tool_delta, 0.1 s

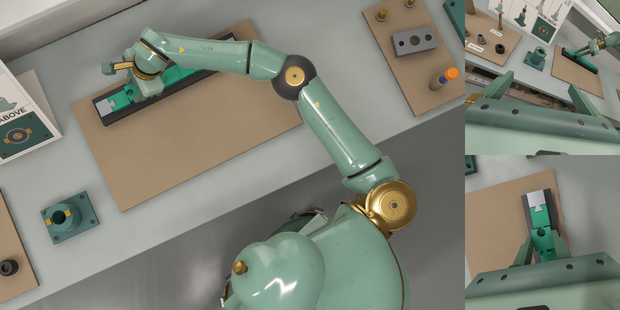R -248 1287 310, -36 91 -18, -45 0 90, 36. L -319 1131 -217, -27 55 79, 83 -27 48, 110. Base. Camera 1363, -1 99 12, 100 1 0

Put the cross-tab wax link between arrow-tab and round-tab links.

R500500500500500500490 L500500500 B500500500
